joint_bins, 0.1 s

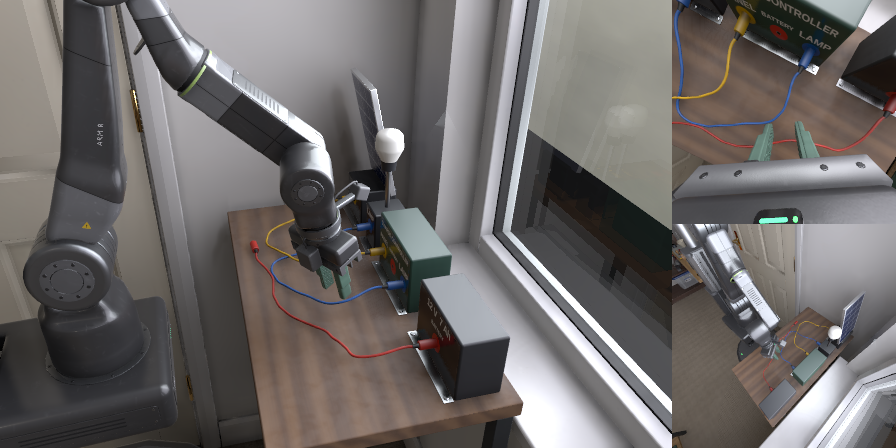R joints 4 24 109 12 36 -42, 453 -64 879, 22 11 -97, 48 -88 1, 30. Torso joints 391. Camera 233 -812 1464, 24 82 -51, 96 -29 -1

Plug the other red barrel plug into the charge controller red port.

114 125 132 131 129 117 70 128
